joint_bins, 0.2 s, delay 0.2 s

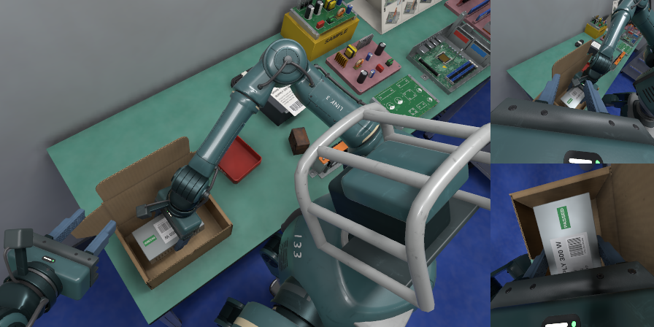R joints 113 0 -115 99 -79 46 23, 386 125 88, 12 31 -94, 95 -31 2, 81. L joints 56 50 -2 105 -67 98 -21, 418 236 360, 23 -84 -49, -96 -27 0, 46. Torso joints 375. Base. Camera 145 281 970, 20 -42 -89, -82 -57 9

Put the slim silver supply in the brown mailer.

122 124 121 125 121 121 132 154 128 128 128 128 128 128 128 108 128 128 128 128
